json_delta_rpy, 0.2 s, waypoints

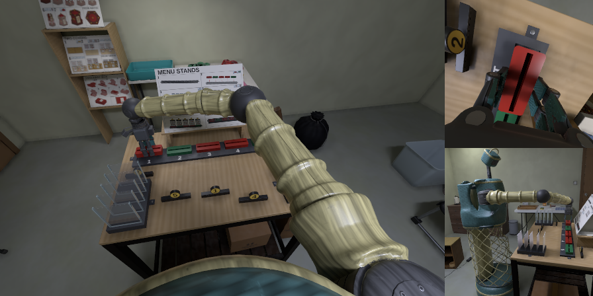R 872 103 26, 0 0 -100, 99 -16 0, 49. Base. Head -19 44. Camera 128 -27 672, 68 -23 -69, -32 -95 0

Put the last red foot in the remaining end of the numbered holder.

{"arm": {"position": {"x": -0.1, "y": 2.0, "z": -4.3}, "rotation": {"roll": -2.6, "pitch": -4.4, "yaw": 0.1}, "grip": 0.32}}
